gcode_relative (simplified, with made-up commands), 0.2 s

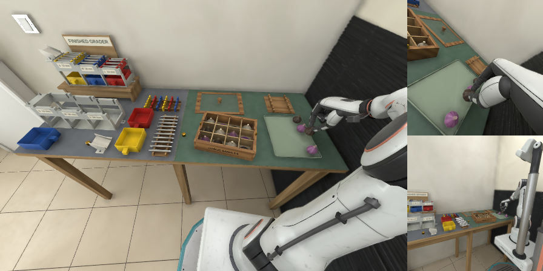R 561 -259 111, 8 2 -100, 94 34 9, 0, tips 22 53 176, 23 80 178, 9 62 94, -14 58 83, -30 58 75. Base. Camera 17 167 614, 63 10 -77, 16 -99 0

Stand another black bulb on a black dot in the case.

G91 G1 X1.7 Y37.9 Z21.7 A0.3 B0.4 C2.1 S0.3
M100 (middle) 0.0 0.1 -1.1
M100 (ring) 0.0 0.3 -1.1
M100 (little) -0.2 0.4 -0.9
